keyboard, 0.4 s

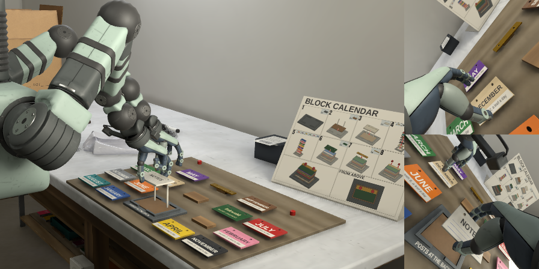R -114 466 1361, 3 100 -1, 79 -1 61, 54, tips 13 6 104, 20 73 105, 5 73 105, -8 35 49. L -85 494 1556, 1 100 1, -78 1 -62, 66, tips 13 0 104, 19 -79 106, 5 -78 105, -8 -34 55. Base. Camera 566, 1 25 97, 100 -4 0

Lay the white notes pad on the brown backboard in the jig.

R> f23 x14 L> x1
